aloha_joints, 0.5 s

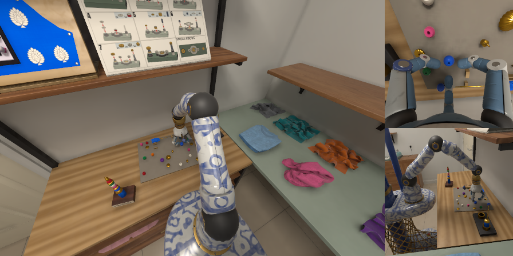R joints 15 39 11 95 -10 47 -50, 555 -67 825, 0 -1 -100, 64 77 -1, 36, tips 0 -26 133, 23 13 133, -23 13 132. Torso joints 473. Base. Camera 14 115 1501, 65 -32 -69, -44 -90 0
[0.266, 0.684, 0.187, 1.656, -0.173, 0.815, -0.879, 0.25, 0.000, -0.026, 0.133, 0.023, 0.013, 0.133, -0.023, 0.013, 0.132, 0.473, 0.000, 0.000, 0.000]

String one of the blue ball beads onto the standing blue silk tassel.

[0.263, 0.716, 0.182, 1.658, -0.179, 0.781, -0.876, 0.25, 0.000, -0.026, 0.133, 0.023, 0.013, 0.133, -0.023, 0.013, 0.133, 0.473, 0.000, 0.000, 0.000]
